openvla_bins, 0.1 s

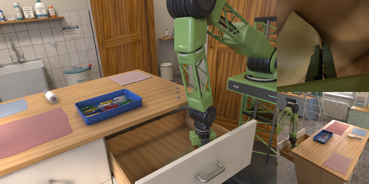R 317 314 904, 14 91 39, 99 -13 -5, 5. Base. Camera 1284, -10 -92 -37

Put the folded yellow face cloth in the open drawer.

130 130 130 127 127 129 10 128 128 128
